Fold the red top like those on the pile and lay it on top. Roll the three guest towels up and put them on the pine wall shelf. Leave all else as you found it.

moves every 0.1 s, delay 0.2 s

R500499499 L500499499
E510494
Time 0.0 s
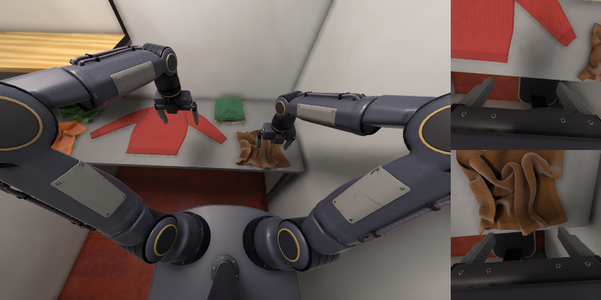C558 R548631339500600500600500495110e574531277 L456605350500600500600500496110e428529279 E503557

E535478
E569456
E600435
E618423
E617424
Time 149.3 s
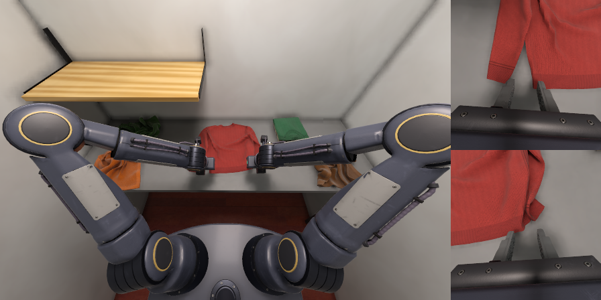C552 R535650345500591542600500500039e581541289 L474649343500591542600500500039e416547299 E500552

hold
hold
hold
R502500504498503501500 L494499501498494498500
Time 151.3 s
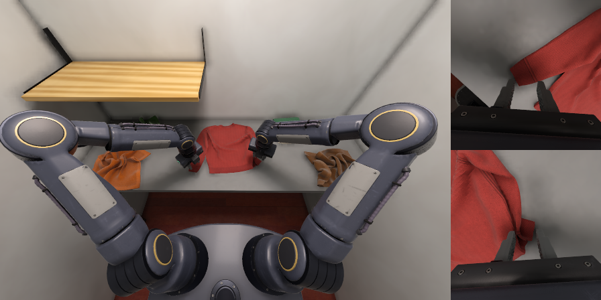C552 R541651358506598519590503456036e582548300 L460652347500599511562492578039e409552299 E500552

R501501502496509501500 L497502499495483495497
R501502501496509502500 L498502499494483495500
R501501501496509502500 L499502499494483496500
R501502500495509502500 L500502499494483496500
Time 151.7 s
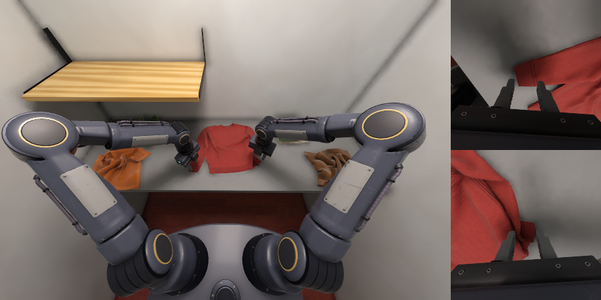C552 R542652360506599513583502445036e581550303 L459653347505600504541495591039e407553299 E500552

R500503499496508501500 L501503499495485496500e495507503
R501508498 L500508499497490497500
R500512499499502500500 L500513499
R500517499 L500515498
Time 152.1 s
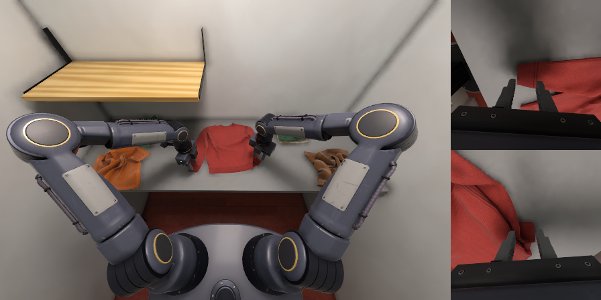C552 R542653360506600507577500436036e581552305 L459655347510599498522500598036e406555300 E500552

R500518499 L500515499
R500515499 L500513499
R500510499 L501508499
R500506499 L500505499
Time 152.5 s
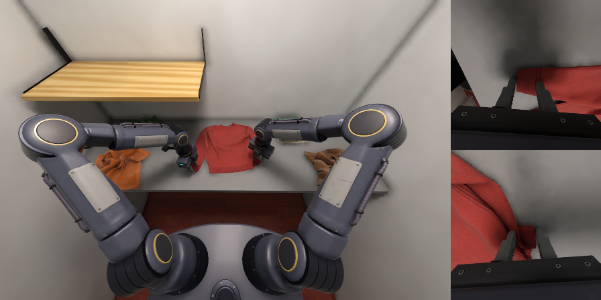C552 R542660360506600506576499436036e580555308 L459661347510599498521500598036e406558303 E500552

R500504499501500500493 L500503499500500500494
R500504500 L500502501
R499503501500500500490 L500501502500500500490
R499503501 L501501503
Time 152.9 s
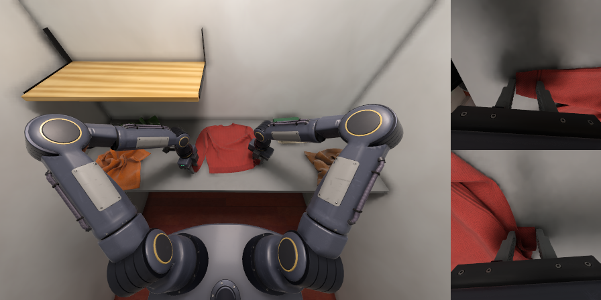C552 R542661360505600507577501436029e580555309 L459662347510599498521500598036e406559304 E500552

R499503500499500499492 L501501501500500500492
R499503500 L501501502
R500503499499500499495 L500501501499500500495
R500503500 L501501501
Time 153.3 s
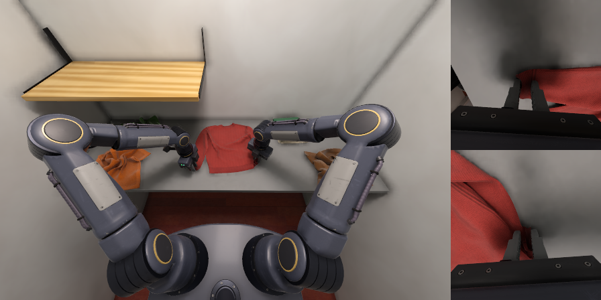C552 R541661361505600507577500436017e579556310 L459662348510599498521499598018e407559305 E500552

R499503500499500500494 L501501501500500500494
R499503500500500500494 L501501502500500500494
R499503500 L500501502
hold
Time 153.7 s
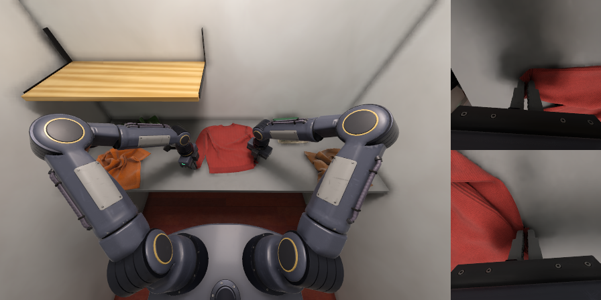C552 R540661361505600507577500436006e579556310 L459662349510599498521500598005e407559305 E500552

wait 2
R501503499
R504499498 L496497499501502501500
R508495497 L492493499501505503500
R511491497 L490489499501506503500
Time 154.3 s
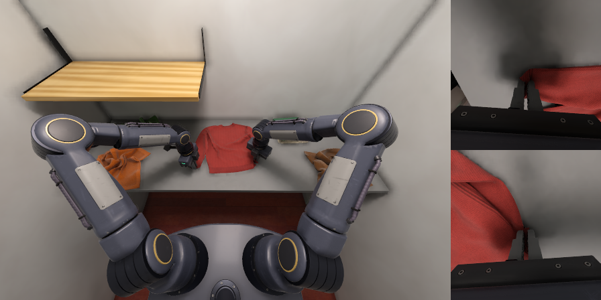C552 R540661362505600507577500436006e579556310 L459662350510599498522500598005e407559305 E500552

R512489496 L491488499501506503500
R511488496 L490488499501506504500
R511488496500500500490e509497492 L490488500501506504500e497496494
R511488497 L490488500501506504500
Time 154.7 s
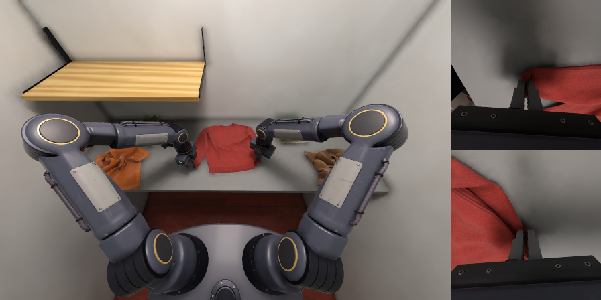C552 R545657360505600507577500436006e582553306 L455657349505600499530500595005e407556302 E500552

R510490497 L490490499501506503500
R506493498 L494494499501504502500
hold
hold
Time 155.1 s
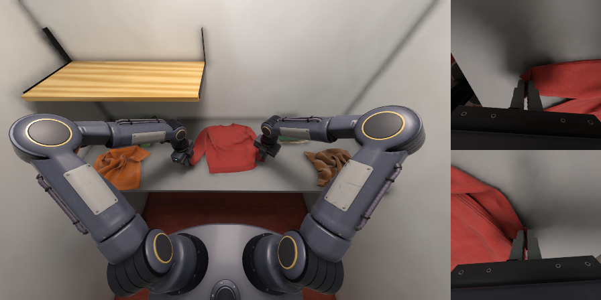C552 R548654359505600507577500436005e584552302 L451654349501600500537500593005e406555299 E500552

L500499499
hold
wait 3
R509498499500499500500 L490500502502504503500
R517496500500497500500 L480500505503507505500
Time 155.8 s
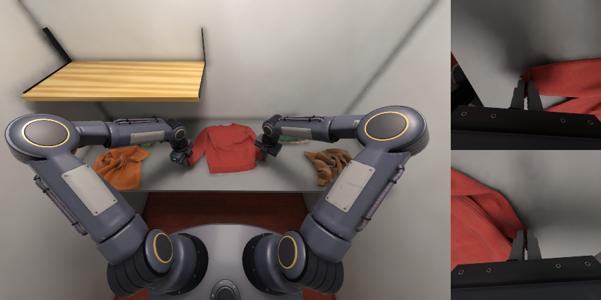C552 R549654359505600507577500436005e584552302 L451654349501600500538500593005e406554299 E500552

R522495500500497500500 L476499506504509506500
R521496500500497500500 L477499506504509506500
R521497501500497500500 L477500506504509507500
R519497501500496500500 L478500506504508507500
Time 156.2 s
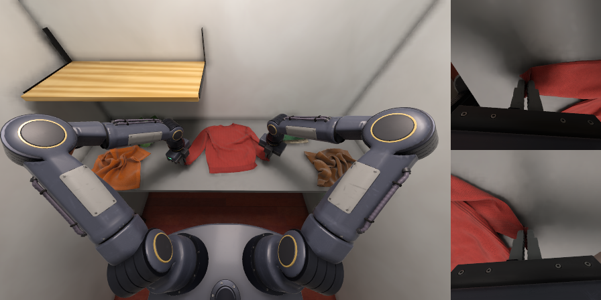C552 R556652360505600507579500439005e588551299 L443654352493600505548499588005e405553297 E500552

R519497501500496500500 L479499507504508507500e496500496
R519498501500496499500 L480499507504509506500
R518499502500497500500 L481500507504509506500
R518499502500497500500 L482500507504508506500
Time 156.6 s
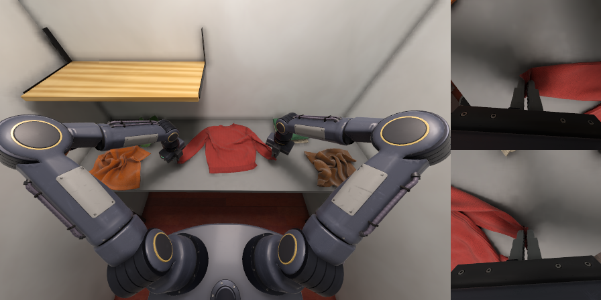C552 R564651360505600507582500443005e591551297 L434654355485598512558499581005e404553295 E500552

R517499502 L484499507504508505500
R517500502 L485500507503507504500
R516501503 L485501507503506503500
R516502503 L485501508503505503500
